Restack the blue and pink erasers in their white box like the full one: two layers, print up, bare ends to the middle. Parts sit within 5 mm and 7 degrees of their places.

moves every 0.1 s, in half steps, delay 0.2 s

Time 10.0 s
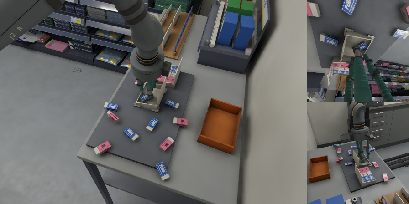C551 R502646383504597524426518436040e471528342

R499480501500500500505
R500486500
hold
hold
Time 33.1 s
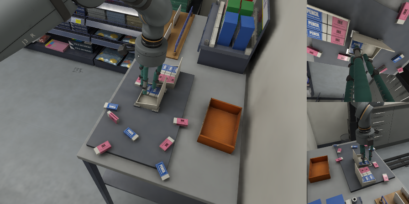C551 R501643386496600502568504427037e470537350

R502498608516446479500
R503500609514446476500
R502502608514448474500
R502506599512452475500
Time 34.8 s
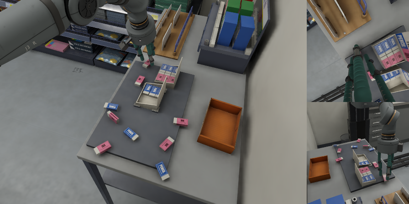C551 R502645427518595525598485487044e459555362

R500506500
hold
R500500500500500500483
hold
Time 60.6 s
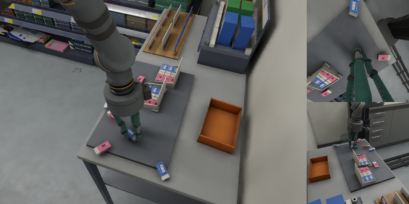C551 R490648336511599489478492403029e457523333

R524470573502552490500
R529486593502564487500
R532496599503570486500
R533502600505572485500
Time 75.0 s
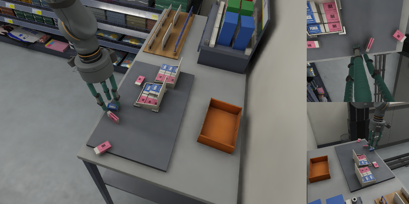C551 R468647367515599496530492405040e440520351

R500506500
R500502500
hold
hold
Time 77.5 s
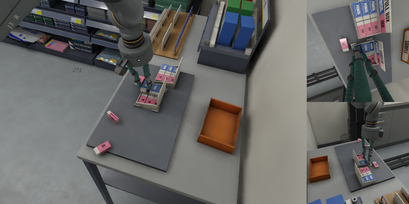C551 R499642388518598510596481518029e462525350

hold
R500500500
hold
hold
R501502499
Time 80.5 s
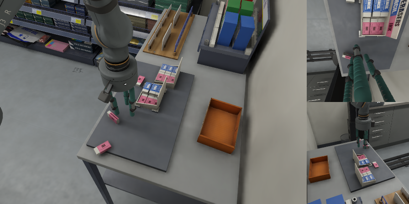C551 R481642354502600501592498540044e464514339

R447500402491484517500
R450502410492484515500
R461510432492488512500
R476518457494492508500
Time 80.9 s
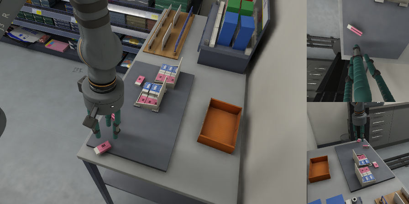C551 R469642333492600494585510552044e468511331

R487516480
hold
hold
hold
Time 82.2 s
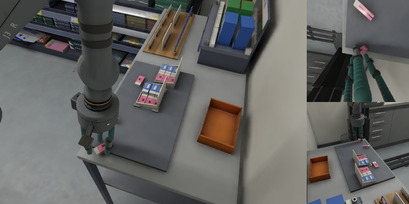C551 R464648324487599491582516556044e474516330

R500500500500500500483
hold
hold
hold
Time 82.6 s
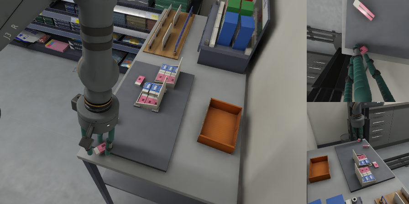C551 R465649324487599491582516555043e474517331

hold
hold
hold
hold
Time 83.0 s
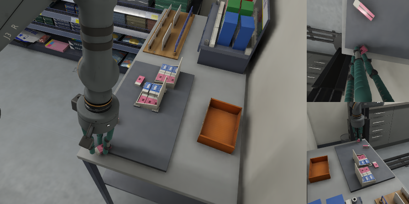C551 R465649324487599491582516556029e474517331

R505480506500508497500
R512462516497522494500
R522468529496542490500
R531482539496558487500
R539490554496572484500
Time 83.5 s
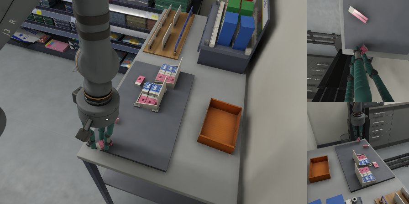C551 R466644327489599492588514545029e472513330

R543494561498582480500
R544496562501586480500
R544496562502588482500
R547498563504588480500
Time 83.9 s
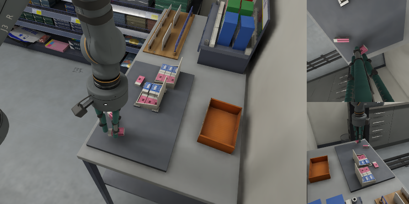C551 R475642338498600493600502492029e468511332

R546498564506588480500
R546496564509586481500
R546496561512586481500
R546496561513586482500
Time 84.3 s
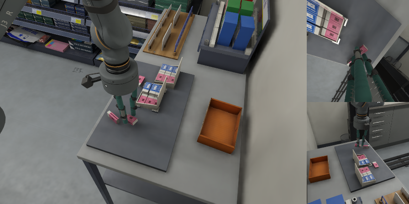C551 R485641352507600495573491432029e465513337

R546496564516586482500
R544496562518584484500
R542496560518580484500
R536496548516568485500
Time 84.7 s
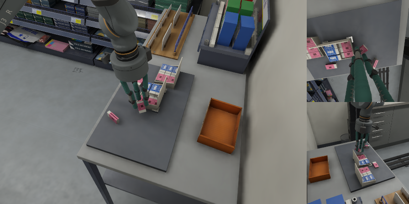C551 R496640365517598497516495401029e463517343

R527496538515550489500
R518498522510530493500
hold
R501498501
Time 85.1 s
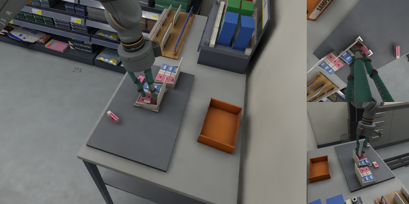C551 R503639375525597499470506405029e461522348

hold
hold
hold
hold
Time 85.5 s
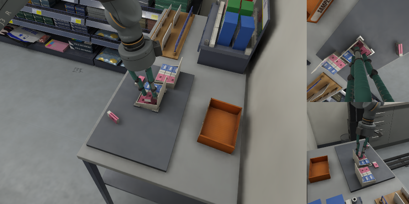C551 R503639375525597499468507405029e461522348

R501504501
R501510501
R503512503
R503514503501500499500
R503514500509498495500
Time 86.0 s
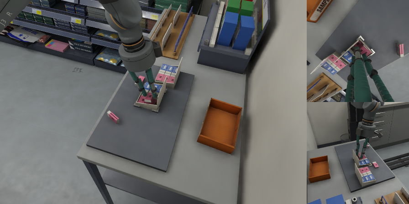C551 R503641376525597499468507405029e461523349

R499512499516496494500
R496508498
R496506498504498499508
hold
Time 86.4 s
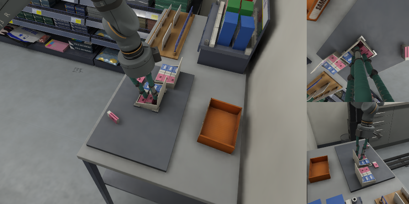C551 R504643376528596506471515406029e461523348

hold
hold
R500498500
R500490500
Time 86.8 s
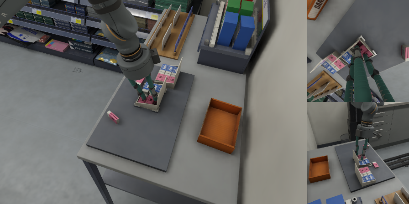C551 R503644376529595507471516406037e461524348

R497484500
hold
R499498499
hold
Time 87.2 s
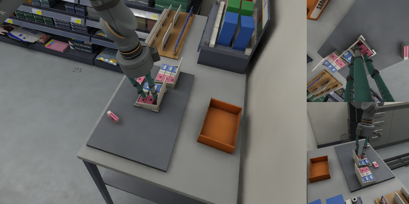C551 R503642376529595507471516406037e460522348

hold
R485498490497484506500
R464498479491466511500
R450498470490450515500
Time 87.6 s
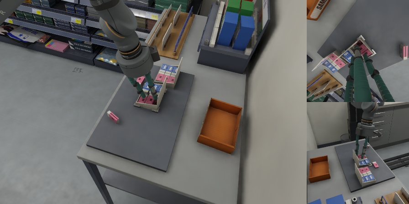C551 R502642375528596507473515405037e460522347

R439500467491440517507
R436500464492438518500
R435500462495438518500
R433500464498436518500
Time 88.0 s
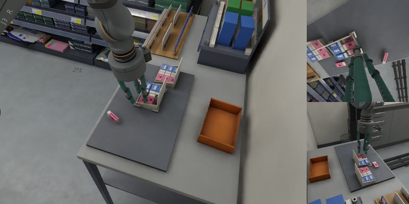C551 R491641369515598509510507401042e463517343

R433498464499434520500
R435498465502436520500
R446498471505446517500
R461498479505462514500
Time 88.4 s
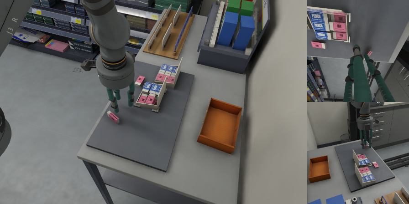C551 R477641362499600510554509416044e465514335

R478498491503480509500
hold
hold
hold
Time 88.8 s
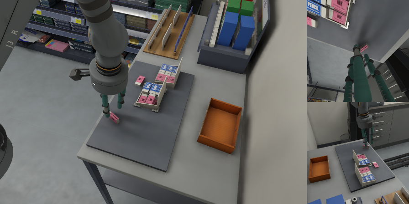C551 R470641358489599511571515431044e466514329

hold
hold
R500502500
R501512499
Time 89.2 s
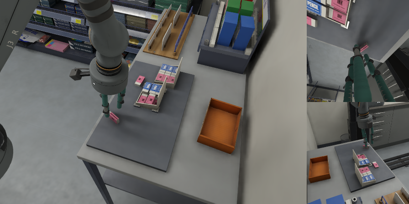C551 R470641358489599511571516431044e466514329

R503522497500498500500
R504522499
R506514503
R508506509
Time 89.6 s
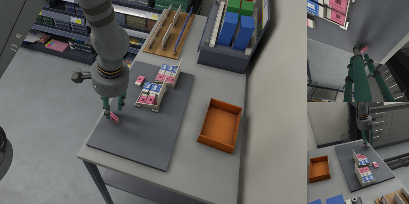C551 R470644358488599511571516432044e467517330

R511502512
R512500513
R512498513
R504494502
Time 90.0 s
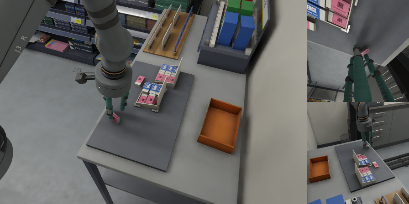C551 R472645360488599511571516432044e469519331

R495492488
R495494488
hold
hold
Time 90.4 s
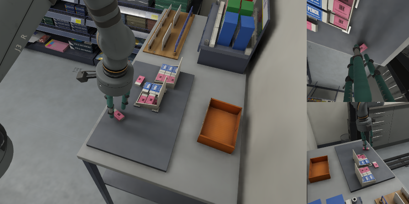C551 R473644359488599511571516432044e469518331

hold
hold
hold
R501512501
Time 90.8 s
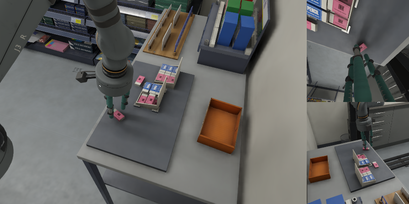C551 R473644359488599511571516432044e469518331

R500524503
R501522501
R501514501
R500506500
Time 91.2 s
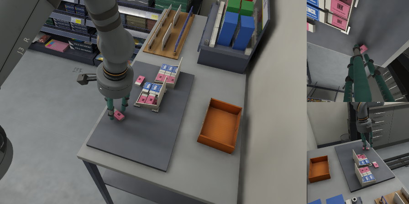C551 R473647359488599511571516432044e469520332

hold
hold
R500500500500500500483
hold
hold
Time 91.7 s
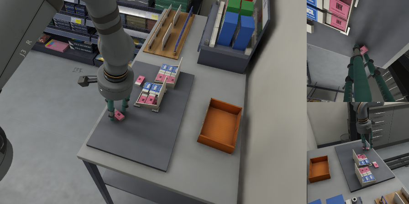C551 R473649360488599511571516432044e470521332

hold
hold
hold
hold
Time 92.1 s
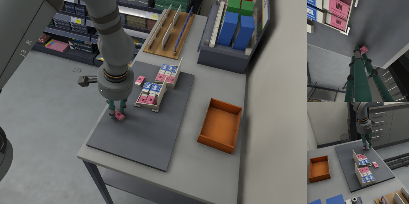C551 R473649359488599511571516432029e470522332

hold
R507478504500510497500
R518460513499522496500
R533466527495546491500
R550482539495568488500
R555492544498576486500
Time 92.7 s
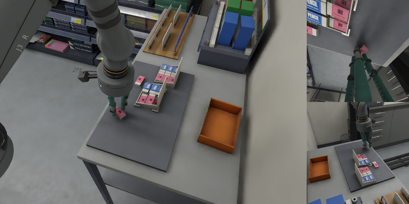C551 R475644361491599511566515426029e469518332

R556494543501576483500
R555494542503576483500
R554494543506576483500
R547496536509564486500
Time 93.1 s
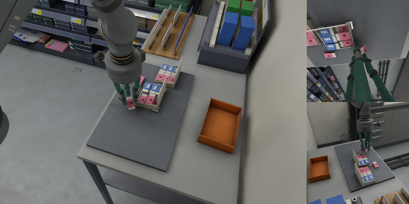C551 R486641369506599510520509402029e465516339

R536496527508546488500
R522496515504526493500
R508498506502510496500
hold
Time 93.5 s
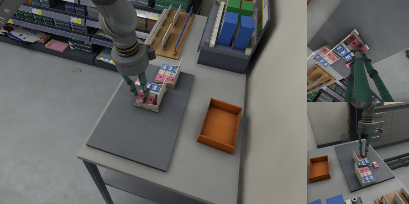C551 R496640376520598510474515404029e461518345

hold
hold
hold
hold
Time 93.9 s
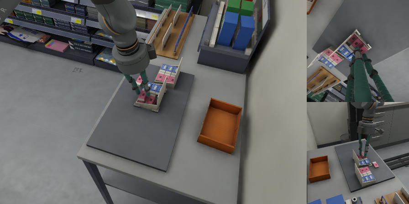C551 R497640377522597510470516406029e460519346

R500504500
R500508500500500503500
R500512503
R504514504
R501514504
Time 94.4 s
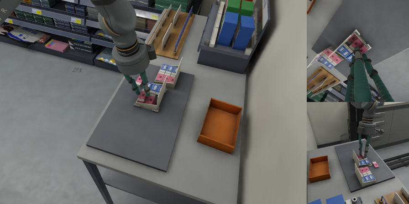C551 R497641377521597510470516406029e461520346

R503512500
R519506494
R533502488500500500508
R526500490
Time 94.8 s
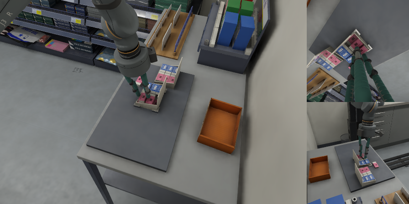C551 R498644378520597510470515406029e462522347

hold
hold
hold
R507500496
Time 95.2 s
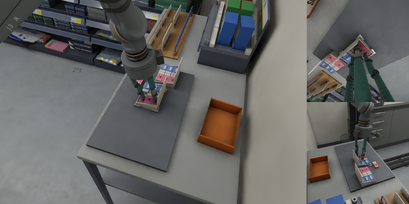C551 R503644376520597510470515406037e466523345

R514500495
R513500496
hold
R500500500
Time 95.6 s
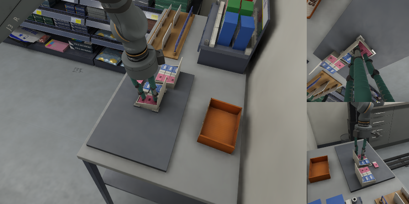C551 R504644375520597510470515406038e466523345

R494498500
R494490500
R496484501
R497488500
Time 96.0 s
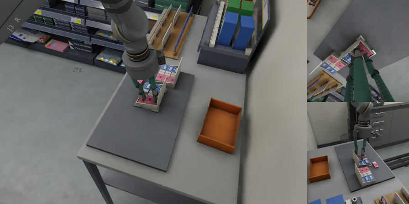C551 R504644375520597510470515406037e466523345

hold
hold
hold
R492500512501518501500
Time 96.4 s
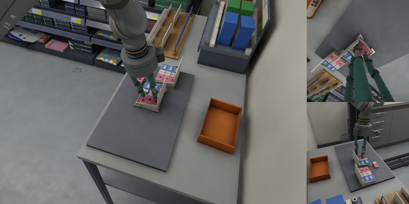C551 R503641375520597510470515406037e465521344

R486500526503538503500
R477500540501556504500
R474500549503570506507e473526539
R471502554503578503500e473532541
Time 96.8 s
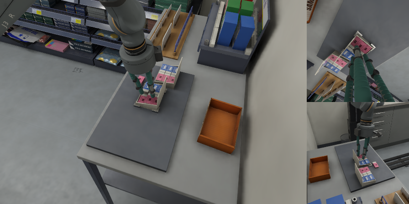C551 R501641379520598507452516414037e463522347

R474502554501580501500e470538541
R473502553503578500500e467542541
R473504550504570499500
R480516535503550497500
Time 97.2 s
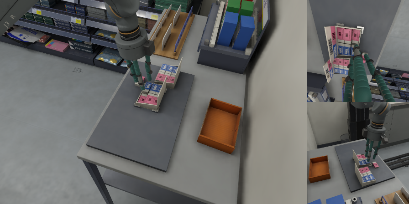C551 R495642391518598497412515455044e457529356

R491526519501530499500
R498518507500514500500
R500506503
R499500501
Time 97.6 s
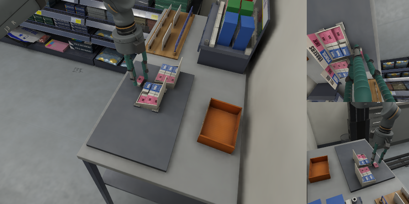C551 R492645397517598492402516487044e453539362

hold
hold
hold
R499510501
R497518500501498499500
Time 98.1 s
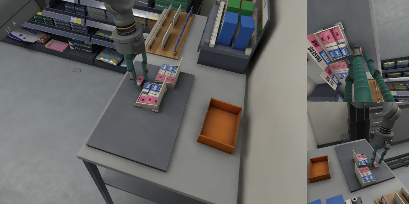C551 R492645398517598492402516487044e453540362

R499518501
R501512501
R500506500
hold
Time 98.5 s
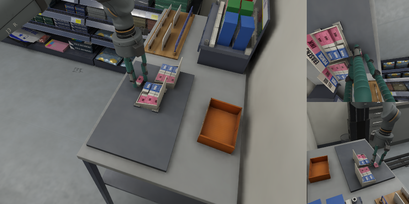C551 R491648398518598493402517486044e453541363

hold
R500500500500500500483
hold
hold
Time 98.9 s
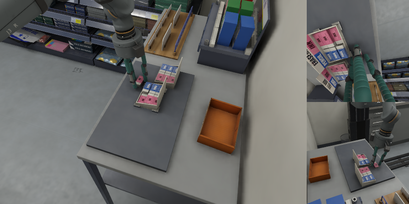C551 R491649398518598493402517486044e453542363

hold
hold
hold
hold
